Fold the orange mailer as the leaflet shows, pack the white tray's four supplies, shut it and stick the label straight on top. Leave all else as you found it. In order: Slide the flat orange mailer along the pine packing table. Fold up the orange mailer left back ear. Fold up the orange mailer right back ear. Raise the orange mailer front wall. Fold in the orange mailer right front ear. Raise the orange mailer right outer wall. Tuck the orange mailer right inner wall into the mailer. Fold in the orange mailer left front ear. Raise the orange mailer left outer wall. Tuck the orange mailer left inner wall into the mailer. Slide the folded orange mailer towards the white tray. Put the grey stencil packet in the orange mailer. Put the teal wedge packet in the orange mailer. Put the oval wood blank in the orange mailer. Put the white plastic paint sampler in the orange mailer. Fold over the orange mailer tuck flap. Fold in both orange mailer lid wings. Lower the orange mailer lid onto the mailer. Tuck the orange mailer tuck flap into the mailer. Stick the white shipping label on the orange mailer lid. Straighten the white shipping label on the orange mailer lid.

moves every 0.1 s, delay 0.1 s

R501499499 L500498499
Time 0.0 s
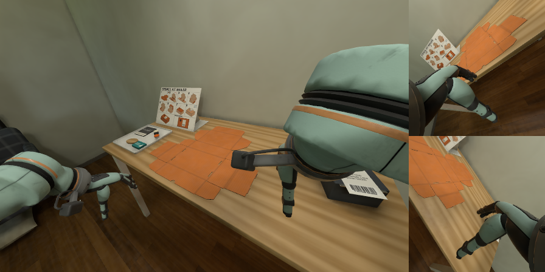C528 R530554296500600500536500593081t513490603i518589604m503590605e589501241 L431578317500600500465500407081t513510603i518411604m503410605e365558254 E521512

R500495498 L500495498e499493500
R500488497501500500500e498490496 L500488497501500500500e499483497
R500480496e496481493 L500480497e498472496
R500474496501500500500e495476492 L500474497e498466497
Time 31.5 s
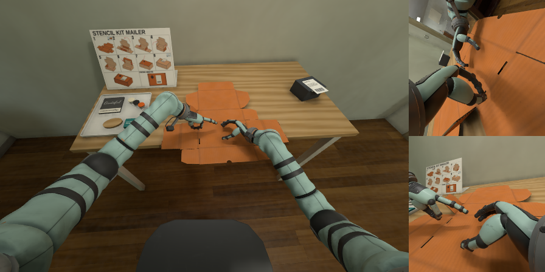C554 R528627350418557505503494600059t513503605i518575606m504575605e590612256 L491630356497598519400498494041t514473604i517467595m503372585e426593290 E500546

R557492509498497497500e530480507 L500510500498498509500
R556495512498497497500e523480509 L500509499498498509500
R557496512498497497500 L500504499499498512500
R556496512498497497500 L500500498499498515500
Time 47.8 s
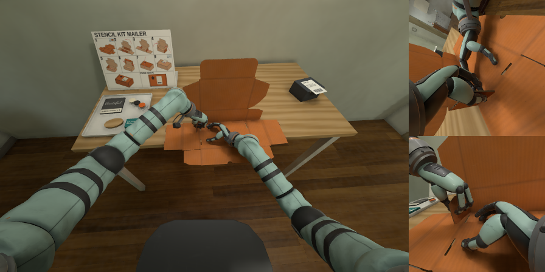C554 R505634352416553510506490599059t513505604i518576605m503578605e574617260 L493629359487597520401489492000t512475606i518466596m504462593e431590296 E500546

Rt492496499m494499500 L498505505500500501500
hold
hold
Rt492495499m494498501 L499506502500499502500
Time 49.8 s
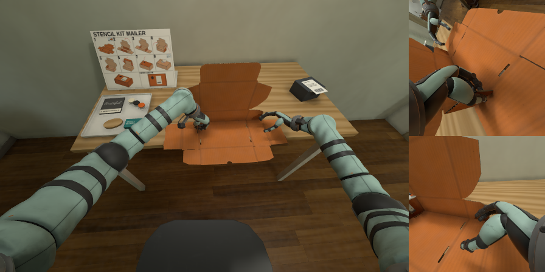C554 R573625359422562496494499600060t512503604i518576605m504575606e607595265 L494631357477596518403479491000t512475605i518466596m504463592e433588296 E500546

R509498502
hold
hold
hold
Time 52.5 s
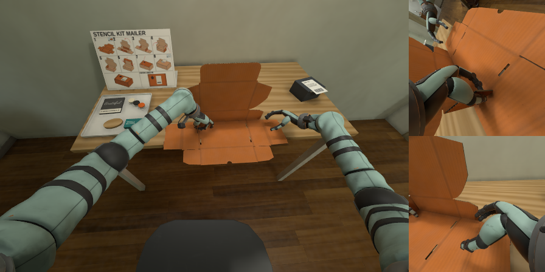C554 R575625360422563496494499600060t512503604i518576605m504575606e607595266 L494631357477596517403478490030t511474605i518465596m504397603e433588296 E500546

Lm500485492
Lm500486491
Lm500489493
Lm500492494
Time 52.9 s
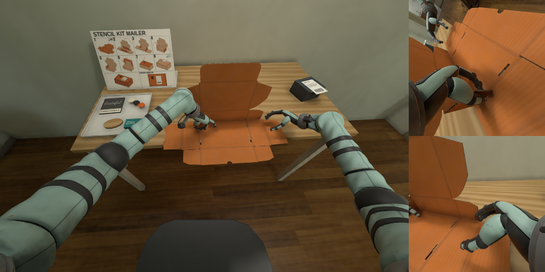C554 R575625360422563496494499600060t512503604i518576605m504575606e607595266 L494631357477596517403479490038t511474605i518465596m504381593e433588296 E500546

hold
hold
L499504500499499505500
L499504500499499510500
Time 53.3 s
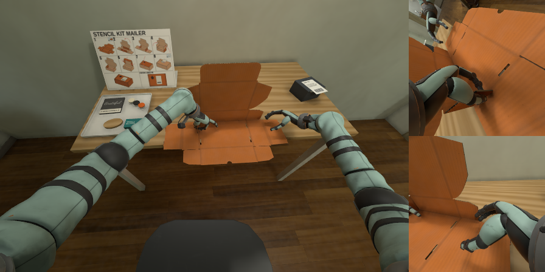C554 R576625360422563496494499600060t512503604i518576605m504575606e607595266 L494631358474595516404476489041t511474605i518465596m504376590e434588296 E500546

L499505499499499512500
L500505499498498513500m500496497
L501505499498498513500t502485496i495509494
L500505499499499513500
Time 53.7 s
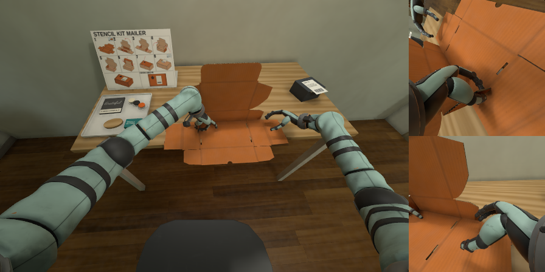C554 R576625360422563496494499600060t512503604i518576605m504575606e607595266 L494631357461591514408463488044t512472604i521460599m503372587e439584299 E500546

L499506499499499511500t501485496i494510494m501498498
Lm502500500
L499506500m503502503
hold
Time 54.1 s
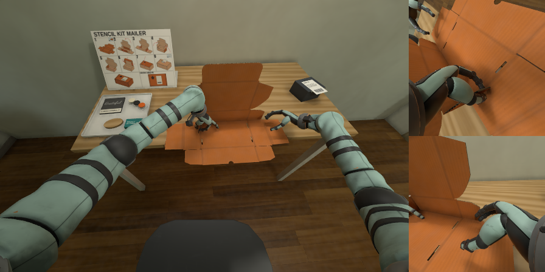C554 R576625360422563496494499600060t512503604i518576605m504575606e607595266 L494631358459590513409460487045t513472604i522459600m504370584e441584299 E500546

hold
L500506500499500514500
L500505500498500518500
L500506500498500516500
L500507499m500506507
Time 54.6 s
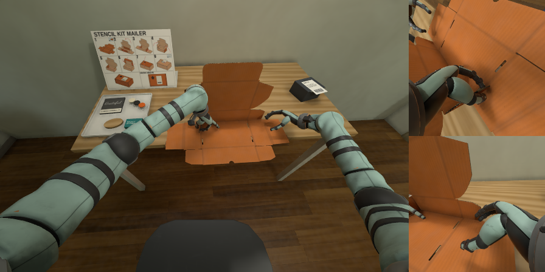C554 R576624360422563496494499600060t512503604i518576605m504575606e607595267 L494631358453587513412454487049t513472604i524456601m504366579e444582300 E500546

Lm499508510
Lm499511513
hold
Lm499511513
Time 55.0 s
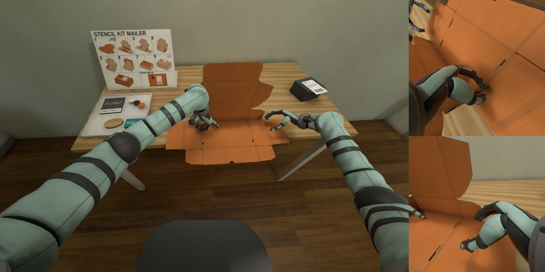C554 R576624360422563496494499600060t512503604i518576605m504575606e607595266 L494631358453587514412454487049t513472604i524456601m504366579e444582300 E500546

hold
R505500510
R514501528499500500500
R505503532499500504500
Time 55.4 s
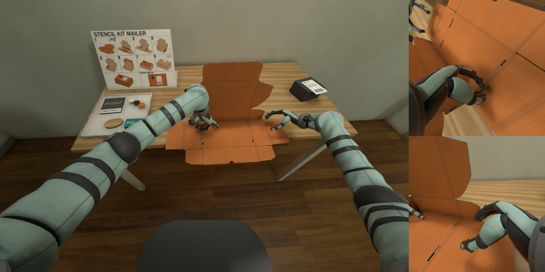C554 R577625364422563496494500600060t513503604i518576605m504575606e604592274 L494631358453587514412455487049t512472604i524456601m504366579e443582300 E500546

R481505521499500512500
R470503497499500513500
R475500468499500507500
R476498453
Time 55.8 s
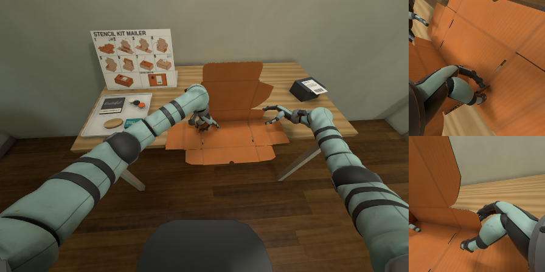C554 R570626367414551494494500600061t513503604i518576605m504576606e601597272 L494631358453587513412455487049t513472604i524456601m503366579e444582300 E500546

R463497460
R450498479i500498500
R447500505i500497501
R456501519i500497501
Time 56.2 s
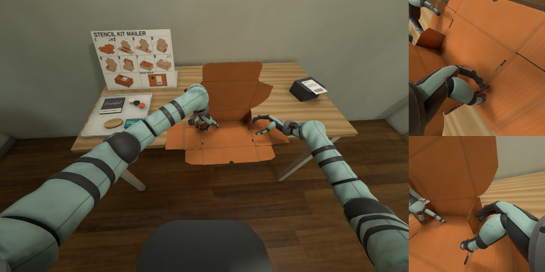C554 R552625355414551495494501600061t513503604i517576605m504576606e600603264 L494631358453587514412455487049t513472604i524456601m504366579e443582300 E500546

R477500514
R504499499i501500500
R534498483
R551497473
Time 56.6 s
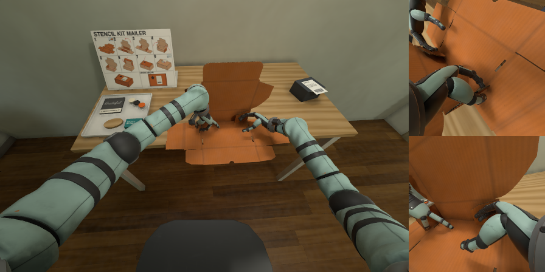C554 R547626358414550494494501600059t513503604i518574606m504575606e601603263 L494631358453587513412455487049t513472604i524456601m503366579e444582300 E500546

R550495470
R531495465505500501500i499501500
R496496453517499501500
R469497443527499501500
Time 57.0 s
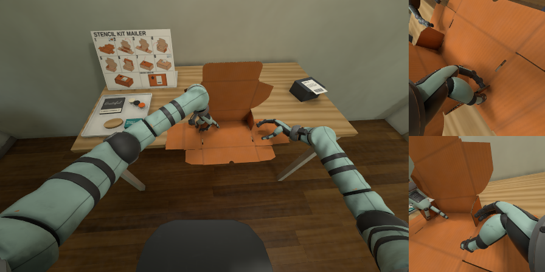C554 R563624343414550498494494600060t513503604i518575606m504575606e607605244 L494631358453587514412455487049t513472604i524456601m504366579e443582300 E500546

R460498439531500501500
R461507446532500501500
R466527466532500501500
R472534488527500502500e441520490
